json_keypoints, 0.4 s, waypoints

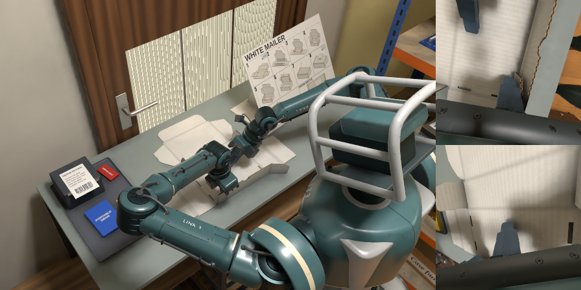R 494 -31 17, 20 52 -83, 11 -85 -51, 0. L 415 55 32, 9 -22 -97, -100 3 -10, 0. Base. Camera -204 578 1059, 54 -44 -72, -62 -78 1
{"right": {"points": [470.2, -93.8, 116.0, 492.6, -22.4, 21.6, 494.8, -39.4, 11.4]}, "left": {"points": [404.1, 81.3, 148.8, 404.7, 55.2, 31.3, 424.6, 54.7, 33.2]}, "base": [0.0, 0.0, 0.000]}

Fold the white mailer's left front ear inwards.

{"right": {"points": [471.4, -92.0, 92.4, 492.0, -23.1, -4.2, 494.0, -40.7, -14.2]}, "left": {"points": [409.1, 81.8, 144.5, 409.2, 55.7, 26.9, 429.1, 55.2, 28.7]}, "base": [0.1, 0.1, 0.000]}
